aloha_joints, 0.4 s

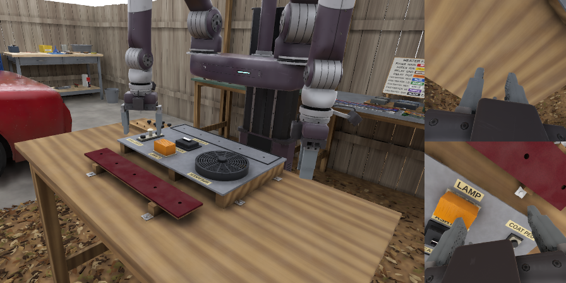R joints -6 34 38 104 -3 4 -35, 363 -159 126, 0 -1 -100, 70 -72 0, 94. L joints 40 18 57 106 -1 -1 -97, 247 345 132, 0 0 -100, -85 -53 0, 35. Torso joints 896. Base. Camera 838 573 413, -70 -63 -35, -68 73 5
[0.698, 0.319, 0.990, 1.853, -0.017, -0.025, -1.699, 0.37, -0.100, 0.598, 0.655, 1.819, -0.059, 0.074, -0.612, 1.00, 0.896, 0.000, 0.000, 0.000]

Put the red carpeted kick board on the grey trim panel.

[0.699, 0.320, 0.990, 1.853, -0.019, -0.026, -1.697, 0.37, -0.198, 0.683, 0.568, 1.699, -0.023, 0.195, -0.853, 1.00, 0.896, 0.000, 0.000, 0.000]
